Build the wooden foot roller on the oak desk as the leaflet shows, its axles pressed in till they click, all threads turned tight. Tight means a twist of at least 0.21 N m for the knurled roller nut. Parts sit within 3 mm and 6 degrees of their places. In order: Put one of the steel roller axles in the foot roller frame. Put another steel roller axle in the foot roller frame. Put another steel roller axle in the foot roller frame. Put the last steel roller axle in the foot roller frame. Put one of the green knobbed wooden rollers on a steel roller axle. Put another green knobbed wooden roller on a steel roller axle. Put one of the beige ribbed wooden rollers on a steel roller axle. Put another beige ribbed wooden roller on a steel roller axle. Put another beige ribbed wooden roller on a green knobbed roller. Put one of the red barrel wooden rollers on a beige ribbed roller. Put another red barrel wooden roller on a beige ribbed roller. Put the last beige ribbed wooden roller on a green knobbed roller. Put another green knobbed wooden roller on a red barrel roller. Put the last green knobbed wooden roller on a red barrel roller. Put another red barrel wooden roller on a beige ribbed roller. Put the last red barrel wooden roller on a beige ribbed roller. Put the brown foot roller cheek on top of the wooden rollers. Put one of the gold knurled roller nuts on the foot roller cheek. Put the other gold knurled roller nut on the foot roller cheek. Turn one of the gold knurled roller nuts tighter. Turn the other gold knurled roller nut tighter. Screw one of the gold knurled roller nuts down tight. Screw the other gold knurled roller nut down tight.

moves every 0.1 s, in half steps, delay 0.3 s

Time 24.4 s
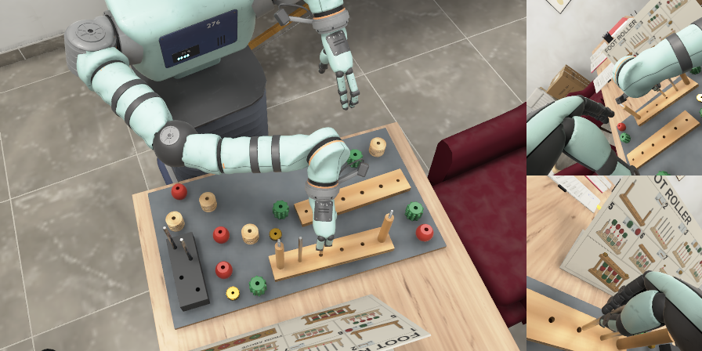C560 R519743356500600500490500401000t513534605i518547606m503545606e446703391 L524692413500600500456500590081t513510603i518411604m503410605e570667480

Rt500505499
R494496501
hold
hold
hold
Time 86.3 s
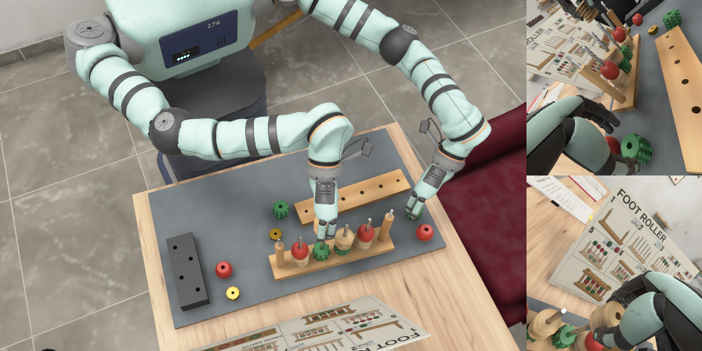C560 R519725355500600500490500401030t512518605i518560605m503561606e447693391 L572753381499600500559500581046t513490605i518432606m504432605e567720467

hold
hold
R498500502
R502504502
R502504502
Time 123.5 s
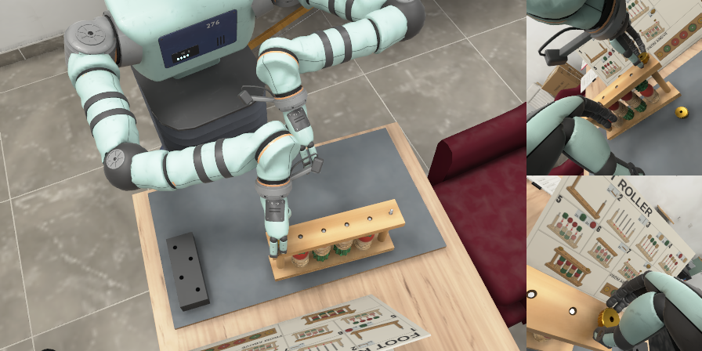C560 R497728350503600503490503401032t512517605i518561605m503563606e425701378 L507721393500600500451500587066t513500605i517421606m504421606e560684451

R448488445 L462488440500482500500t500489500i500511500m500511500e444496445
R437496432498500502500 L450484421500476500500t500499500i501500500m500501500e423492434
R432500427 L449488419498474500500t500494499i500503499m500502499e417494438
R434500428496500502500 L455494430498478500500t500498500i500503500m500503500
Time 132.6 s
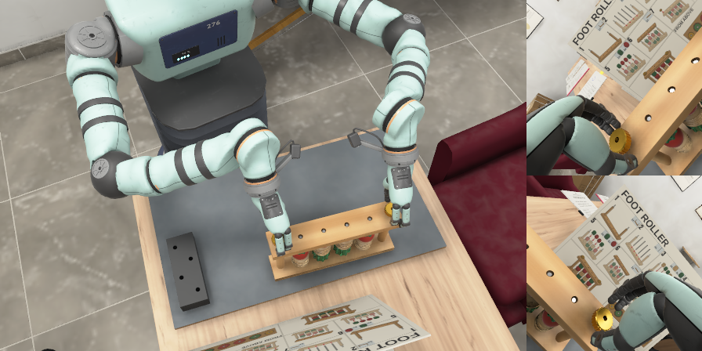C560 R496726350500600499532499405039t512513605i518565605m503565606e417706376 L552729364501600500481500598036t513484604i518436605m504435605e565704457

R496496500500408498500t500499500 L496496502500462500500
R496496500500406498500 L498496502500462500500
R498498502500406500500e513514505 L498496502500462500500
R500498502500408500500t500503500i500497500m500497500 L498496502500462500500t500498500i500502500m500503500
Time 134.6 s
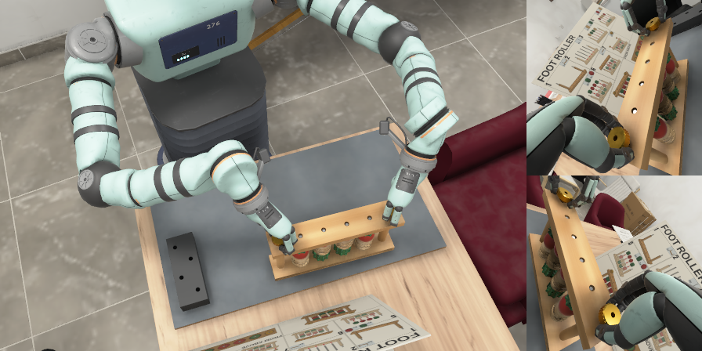C560 R496729350500600500563500423022t512521604i517557605m503556605e410710375 L552730365500600501547499588021t514478604i518443605m503445605e562706454

R496496502500504502500t501498500i500503500m500503500 L494496505500502498500t499502500i500498500m500497500
Rt501498500 Lt499503500i500497500m500497500
Rm500502500
Ri500501500m500502500 Lm500498500
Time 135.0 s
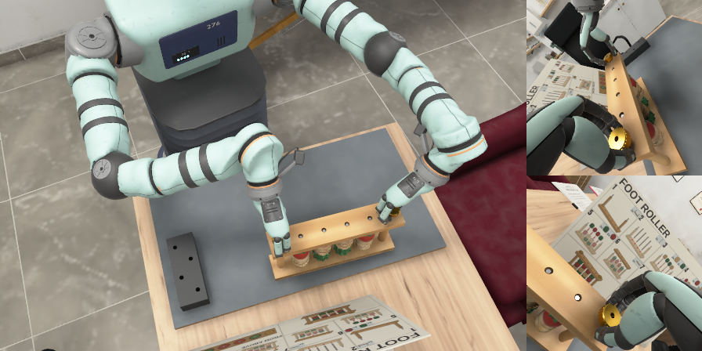C560 R496729350500600500520500402027t511519605i517559605m503558605e418705376 L552729364499600500583501555026t514480604i518441605m503443605e553701443

Rt501499500 Lm500498500
Ri500501500
hold
Lt499500500
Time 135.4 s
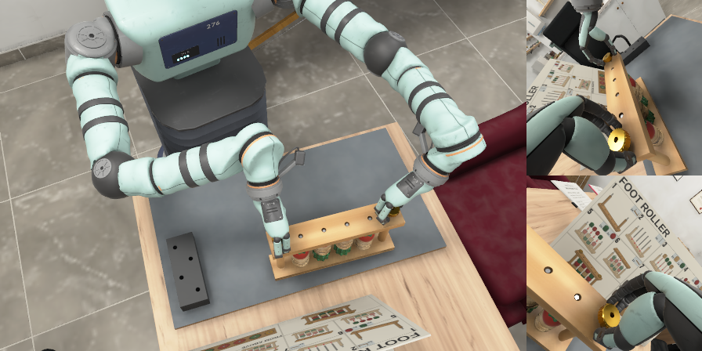C560 R496729350500600500520500402031t512517605i518561605m503561605e418705376 L552729364500600500583500555032t514483604i518438605m503439605e553701443

Lm501500500
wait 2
R498498504500454500500 L498496504500454500500
R498498504502408500500 L498496504500408498500
R496496502500394498500 L497496506500394500500
R496494500500392498500 L494496505498392502500e530506541
R496496498500390500500 L494498503498392500500
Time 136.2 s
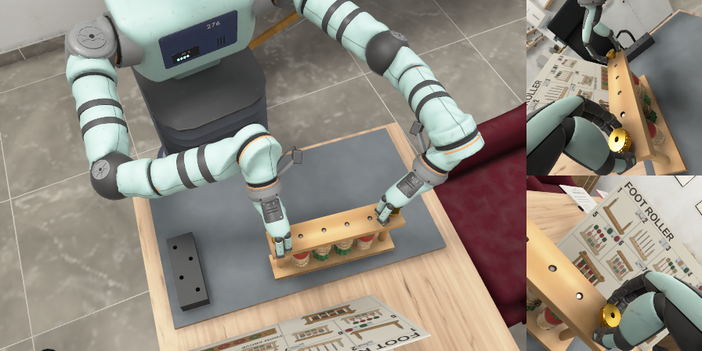C560 R496729350500600500534500406032t513517605i518562605m503562605e416707375 L552729364500600501574499567033t513483604i518438605m504438605e557704447

R496498498500390498500t500503500i500497500m501497500 L496498500498392500500t500497500i500503500m500503500
R498498500500392498500t500506500i500495500m500495500e539506508 L498498500498392500500t500495500i500505500m500505500
R500496500500392498500i500495500m500495500 L500496500500392502500t500495500i500505500
R500496502500392500500t500501500i500499500m500499500 L500494502500390502500t500496500i499500500m500504500
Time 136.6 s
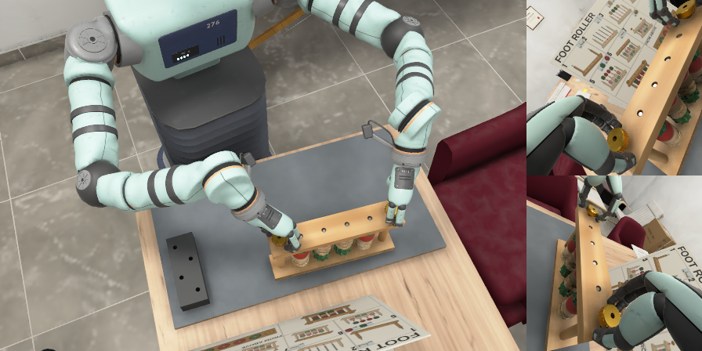C560 R496729350499600500592501461032t513517605i518562605m503562605e408713375 L552729365501600501501499600033t513483604i518438605m504438605e565705458

R498496504498406498500t500505498i500497499m500500499 L498494504500406498500t500497499i499502499m500501499
R498496504498484498500t500510497i500494498m500498499 L498494504500484498500t501492498i499506498m500501499
R496496504500568502500t501514496i500492498m500497499 L496496502500566500500t502488497i500510498m500502499
R496496504500602502500 L496494504500602500500i500509498m500503499
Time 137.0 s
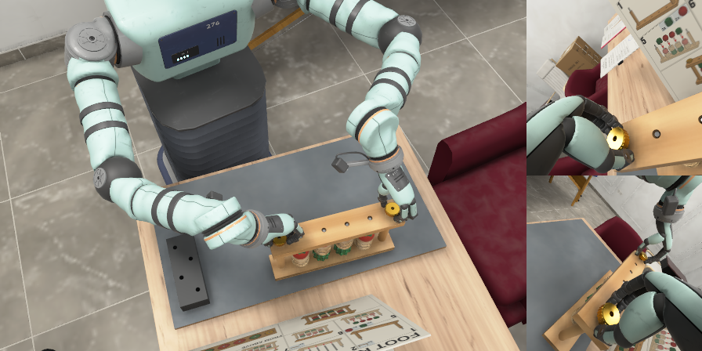C560 R496729350500600501591500542025t513520605i518559606m503557605e420709377 L552730364499600500427499568025t513479605i518441606m504442605e560698450

R498496504498608500500i499492498m500497499 L498494504500608500500t501488497i500510498m500504499
R498496504500608498500e461510494 L498494502500608500500m500505499
R498496504500608498500 L498494502500608502500
R498496502500608500500 L500494502500608502500
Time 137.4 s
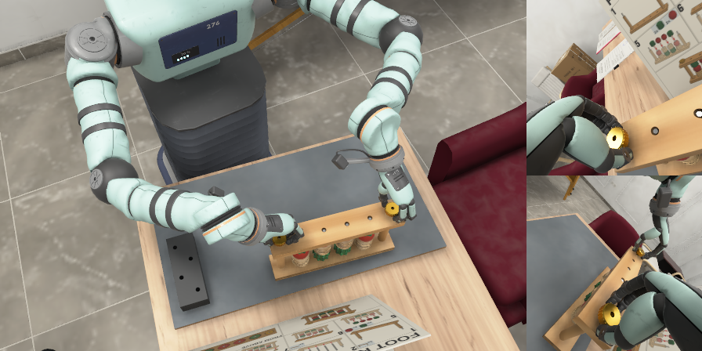C560 R496729350499600500599501516022t511522604i518558605m503556604e414712376 L552730365500600501448500586022t513477604i518442605m504442605e563701454

R498496502500608500500t503509498i500494499m500498500 L498494502498608500500t500491498i500507498m500503499
R498496502500608500500t501503500i500498500m500499500 L498494502498610500500t500497499i500502499m500501499
R498494502500594500500t500499500i500501500m500501500 L498494502498594500500t499500500i500499500m500499500
R498496502500516500500t500499500i500501500 L496494502498516498500t499501500i500499500m500498500
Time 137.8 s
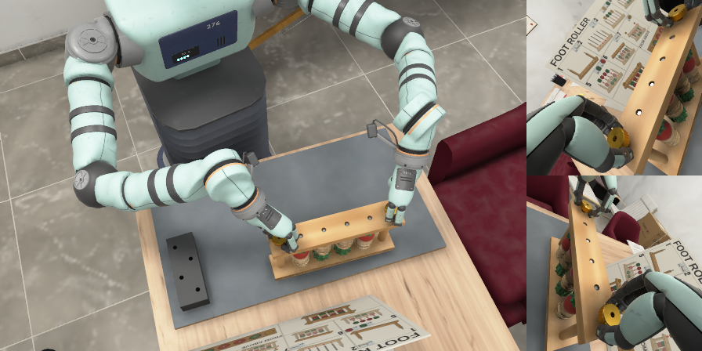C560 R496729350500600500578500438022t511522604i518558605m503556604e408710374 L552730365500600501528499596022t513477604i518443605m503443605e564706456

R498496502500434500500t500498500i500502500m500502500 L496496502500434496500t499501500i500498500m500498500
R496496502500400500500t500498500i500502500m500502500 L496496504502398498500t500502500i500498500m500497500
R496496502500392500500i500501500m500502500 L496496504500392500500t500503500i500497500m500497500
R496498500500390500500e492532505 L496498502498394500500
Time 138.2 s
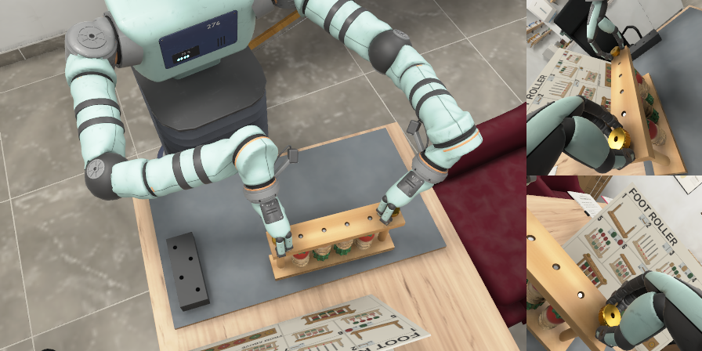C560 R496729350500600500537500407025t511520604i518559605m503557605e414705375 L552729364500600500572500569025t514479605i518441605m503442605e558704448

R498498498500390500500t502503500i500498500m501498500 L496498500498394500500t500497500i499503500m500503500
R498498498500392500500t502505500i500495500m501496500 L498498500500392500500t500495500i499505500m500504500
R498496500500392498500 L498496500498390500500i500506500m500504500
R498498502500392498500t500502500i500499500m500501500 L498496502498390500500t500498500i500501500m500499500
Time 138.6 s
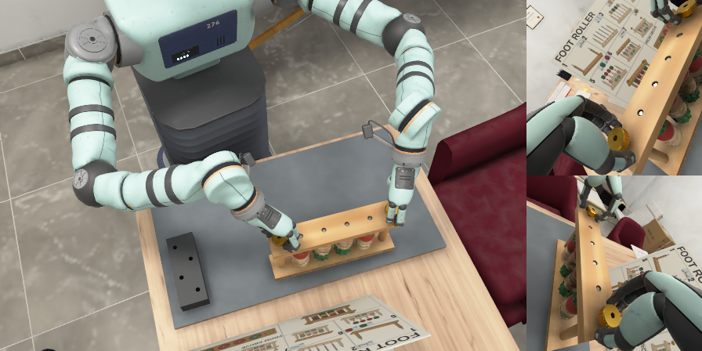C560 R496729351500600500592500461029t511519604i518560605m503560605e408712375 L552729365501600501501499600031t513482604i518438605m503439605e566703458

R498496504500406498500t500507499i500496499m500500499 L498494502500406500500t501493498i500503499m500501499
R498496504498484500500t500512497i500493498m500498499 L498494502500484500500t501488497i499506498m501502499
R498496504498566502500t500513497 L498496504500566500500t502487496i499508498m501503499
R498496504498602502500t500514496i499492498m500496499 L499494506500602500500t502487496i500509497m500504499
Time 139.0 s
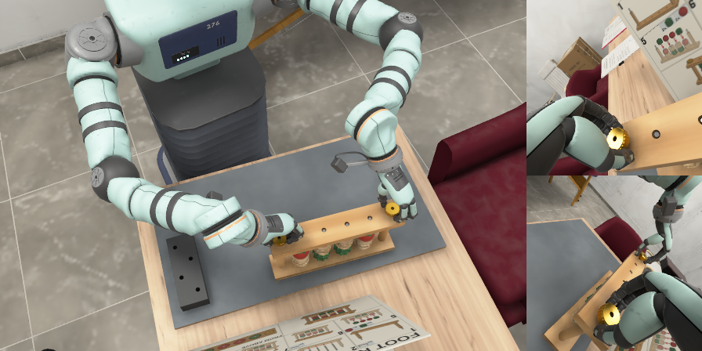C560 R496729350500600501591500542025t513521604i518558606m504557605e419709376 L552730365500600500427500568024t513479605i518442606m503442605e561697451

R498496504500608500500e441526492 L498494504500610500500t501488497i500509498
R498496502500608498500t502514496 L498494502500610500500
R498496502500608498500 L500494500500608500500i499510498
R498496502500608498500 L500494500500608502500
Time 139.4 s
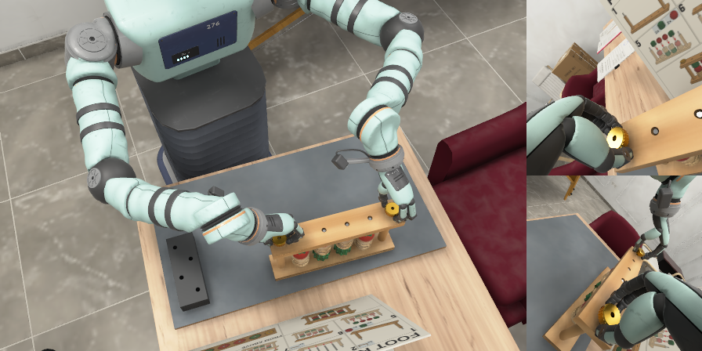C560 R496729350499600500599501516023t512522604i518557605m504557604e413711375 L552730365500600500448500585022t513477604i518441605m504442605e564699455

R498496502500608500500t502510498i500494499 L498494502500608502500t500491497i500507498
R498496502502608500500t501503500i500498500m500499500 L498494502498608502500t500497499i500502499m500501500
R498496500500602498500t500499500i500501500m500501500 L498494502498602500500t499500500i500499500m500499500
R498496500498564498500t500499500m500501500 L494494503498564500500t499501500i500499500m500498500
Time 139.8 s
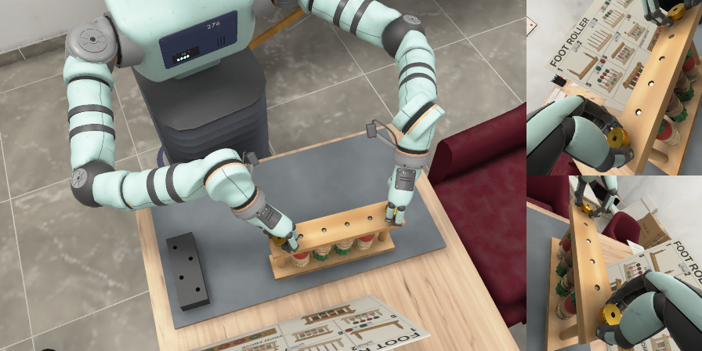C560 R496729350500600500578500438023t512522604i518557605m503557604e407709374 L552730365501600501528499596022t514477604i518442605m503443605e564704456

R496496502500522500500t500499500i500502500m500502500e521500506 Lt499502500i500498500m500497500
R496496504t500498500i500503500m500503500 Lt499502500i500497500m500497500
Rm500502500 Lt500502500
L498498502500500498500t500501500
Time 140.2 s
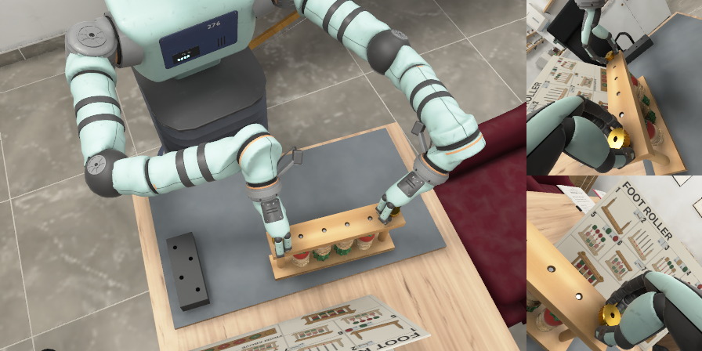C560 R496729350501600499521499402026t511520604i518558605m503558605e417701375 L552729365499600500583501556025t514479604i518441605m503442605e554701444

R498498502500474500500t501498500m500501500 L498498502500476498500
R498498502500430500500i500501500 L498496504502430498500t499501500
R496496502500402500500 L496496504500400500500
R496494502500394500500 L496496504498394500500t499502500
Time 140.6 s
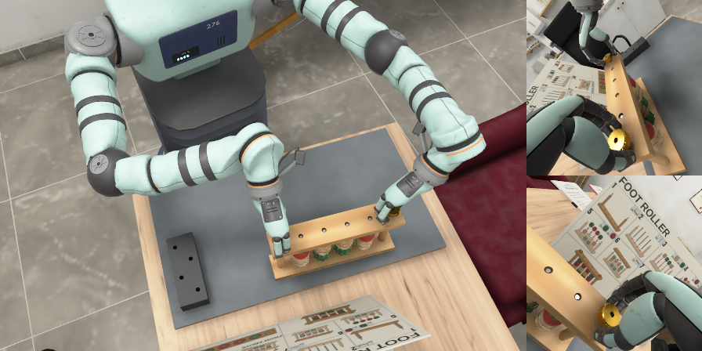C560 R496729350500600500520500402030t511518604i518561605m503561605e417702375 L552729364500600500583500555030t514481604i518438605m503439605e554701444

R496496500500392498500 L496496502498394500500m501499500
R498498500502390498500m500501501 L496498502498392502500
R498498498502392500500t501505500i500495500m500496501 L498496500498392502500t500495500i500505500m500504500
R498496500500392498500 L500496500500392500500
